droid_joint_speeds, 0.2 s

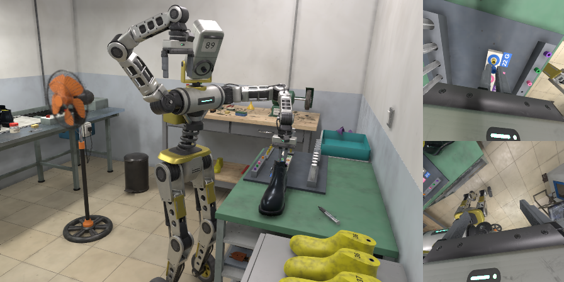R joints 16 143 19 96 -29 111 -160, 251 -316 516, 0 0 -100, 0 -100 0, 110. L joints 98 44 -112 102 -88 73 -12, 446 196 98, 1 0 -100, -93 -36 -1, 11. Torso joints 473. Base. Camera 1168 -1156 624, -63 72 -28, 74 67 4

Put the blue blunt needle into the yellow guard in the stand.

[0.00, 0.00, 0.00, 0.00, 0.00, 0.00, 0.00, 0.00, -0.04, -0.01, -0.01, -0.02, -0.03, -0.04, 0.00, 0.92, 0.000, 0.000, 0.000, 0.00]
